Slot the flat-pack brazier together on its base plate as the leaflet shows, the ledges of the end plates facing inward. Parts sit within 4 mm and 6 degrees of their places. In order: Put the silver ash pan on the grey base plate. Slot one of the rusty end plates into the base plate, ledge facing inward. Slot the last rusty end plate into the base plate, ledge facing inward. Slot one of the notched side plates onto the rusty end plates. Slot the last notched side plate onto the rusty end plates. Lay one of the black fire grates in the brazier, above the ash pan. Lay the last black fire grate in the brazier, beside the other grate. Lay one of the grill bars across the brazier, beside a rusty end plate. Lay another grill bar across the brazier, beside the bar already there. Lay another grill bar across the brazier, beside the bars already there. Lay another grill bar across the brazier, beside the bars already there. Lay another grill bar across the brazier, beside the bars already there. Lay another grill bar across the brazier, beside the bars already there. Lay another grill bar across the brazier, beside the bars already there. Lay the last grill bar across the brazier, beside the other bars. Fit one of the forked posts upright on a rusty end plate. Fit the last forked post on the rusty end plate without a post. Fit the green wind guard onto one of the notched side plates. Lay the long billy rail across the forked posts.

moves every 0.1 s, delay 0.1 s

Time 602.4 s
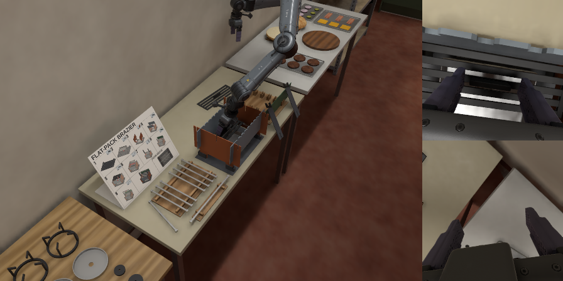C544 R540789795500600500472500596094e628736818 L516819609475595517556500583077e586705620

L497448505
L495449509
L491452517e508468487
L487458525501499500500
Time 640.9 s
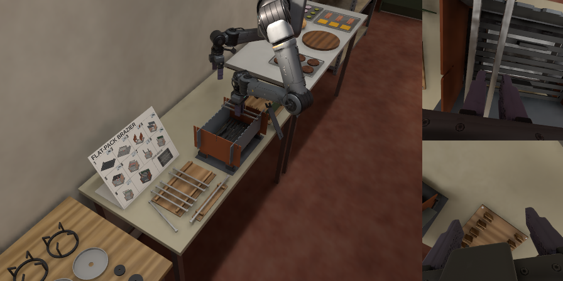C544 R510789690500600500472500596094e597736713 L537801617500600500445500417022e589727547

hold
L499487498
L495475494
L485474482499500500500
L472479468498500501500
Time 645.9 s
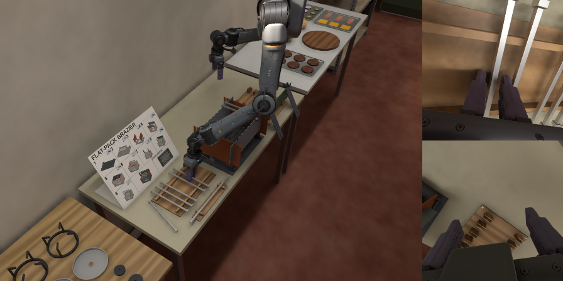C544 R510789690500600500472500596094e597736713 L476841542486597479447474419022e557735556

hold
hold
hold
hold
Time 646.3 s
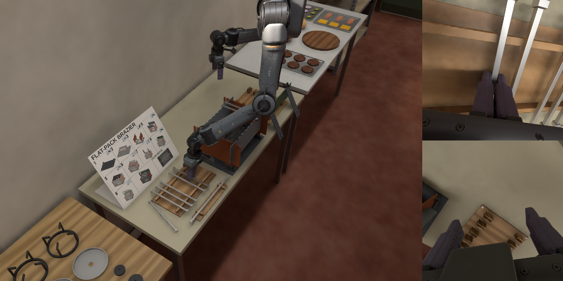C544 R510789690500600500472500596094e597736713 L476841542486597479447475419007e557735556

L500486500
L500471501501500499500
L502459502502500499500
L504451506502500498500
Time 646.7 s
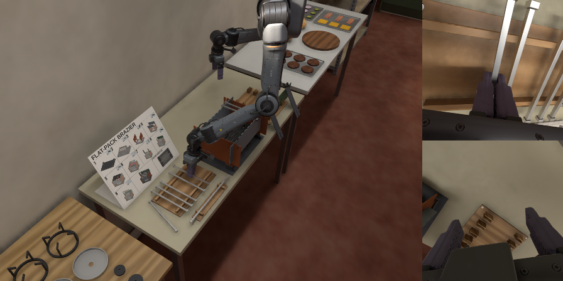C544 R510789690500600500472500596094e597736713 L476835542486597480447475419007e561735555

L507449510503500498500
L510450514503500498500
L515453519503500498500
L519457524503500498500
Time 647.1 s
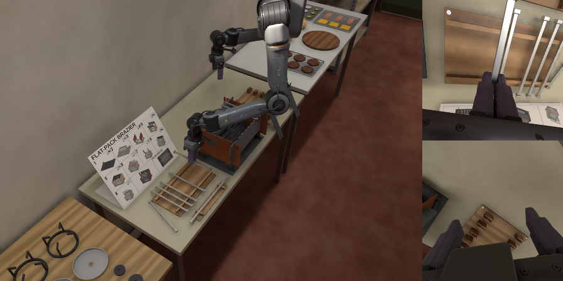C544 R510789690500600500472500596094e597736713 L479813546488598483446480418007e571736560

L524463529503500497500
L528469534503500497500
L531477538503500497500
L532483541503500498500
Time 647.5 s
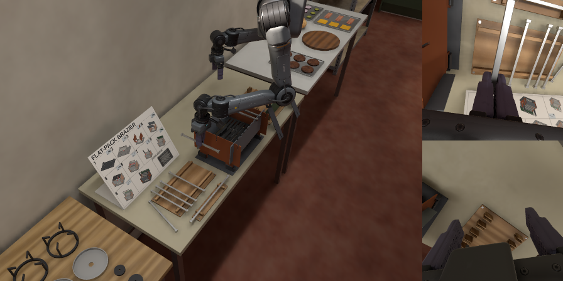C544 R510789690500600500472500596094e597736713 L489796558491599487445485418007e580739579

L533489542503500498500
L534494542504500498500
L534497543504500498500
L535499543503500497500
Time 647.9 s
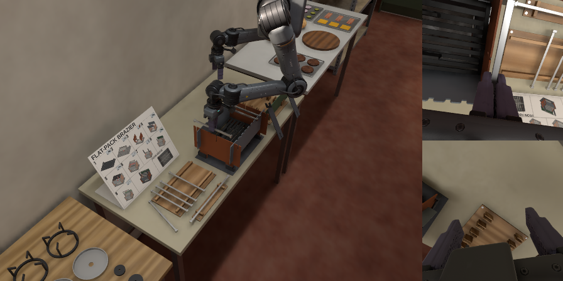C544 R510789690500600500472500596094e597736713 L504790576494600492445490417007e594734588

L535500542503500497500
L534501542504500498500
L533503543504500498500
L532505541503500498500
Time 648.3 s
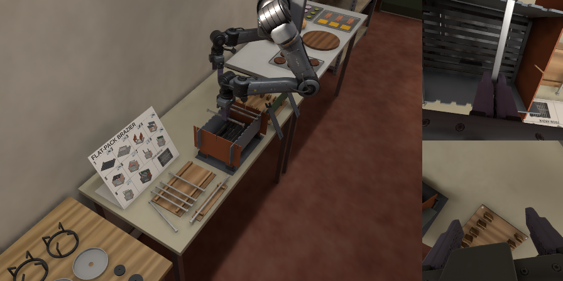C544 R510789690500600500472500596094e597736713 L520790595498600496445496417007e606728578

L527509533503500499500
L519512523502500499500
L510509512
hold
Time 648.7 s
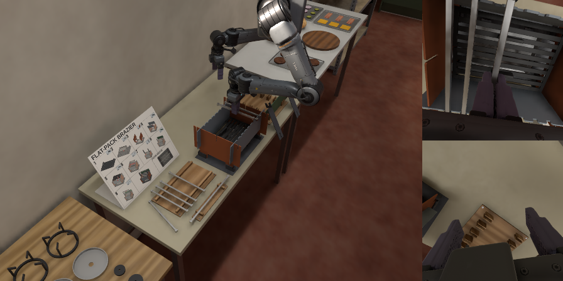C544 R510789690500600500472500596094e597736713 L532793610500600499445499417007e603726560

L500500501
hold
L500501500
L500504500
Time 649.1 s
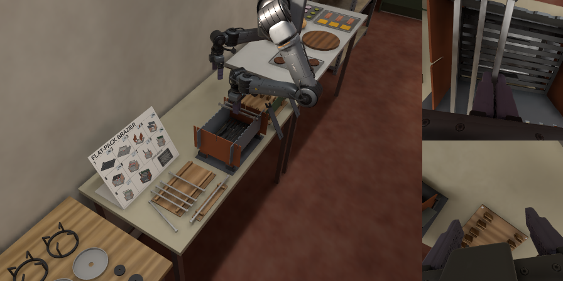C544 R510789690500600500472500596094e597736713 L533794611500600500445500416007e602726559

L500507500
L500509500
L500510499
L500511500
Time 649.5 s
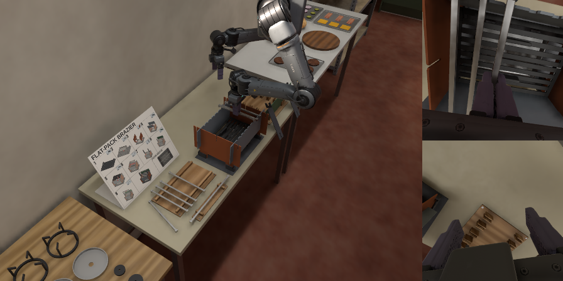C544 R510789690500600500472500596094e597736713 L533797611500600500445500416007e599726556

L500512500
L500507500
hold
hold
